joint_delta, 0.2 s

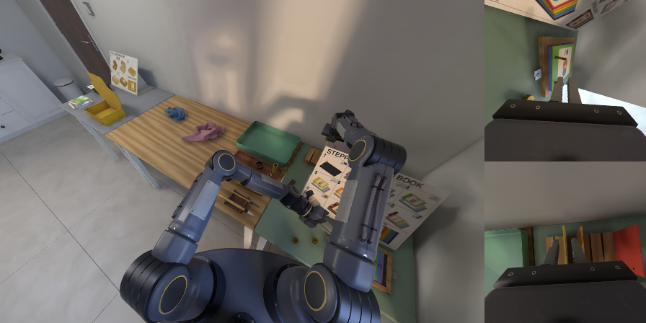R joints 10 58 -10 46 -24 42 25, 737 -427 923, 46 -25 -85, -48 -87 0, 24. L joints -18 92 37 78 27 28 -27, 278 -342 835, -47 -80 -38, -18 -33 93, 9. Torso joints 509. Base. Head 4 50. Camera 51 3 1519, 64 5 -77, 7 -100 0

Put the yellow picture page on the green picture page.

R503510498501500489503500 L500500500500500500500501 B500500500
